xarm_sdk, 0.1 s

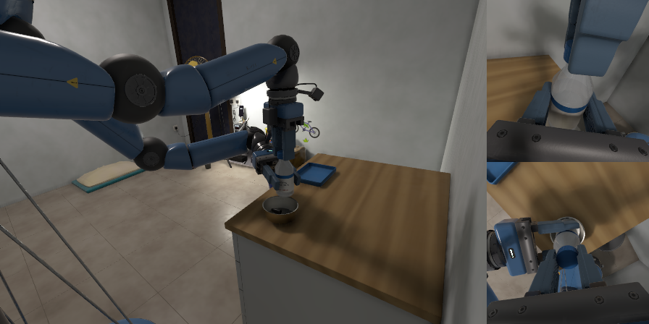R 645 142 182, 0 0 -100, 34 -94 0, 31. L 648 135 107, 20 -94 -26, -98 -21 0, 48. Camera 501 -415 386, 7 93 -36, 99 -11 -8
right.set_servo_cartesian([644.9, 142.4, 181.8, -179.9, -0.1, 20.2])
right.set_gripper_position(278)
left.set_servo_cartesian([647.9, 134.8, 107.1, -179.5, -74.9, -78.3])
left.set_gripper_position(431)

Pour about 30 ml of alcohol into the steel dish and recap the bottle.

right.set_servo_cartesian([644.9, 142.3, 182.1, -179.9, -0.1, 20.1])
right.set_gripper_position(225)
left.set_servo_cartesian([647.8, 134.9, 107.0, -179.8, -75.0, -78.0])
left.set_gripper_position(378)
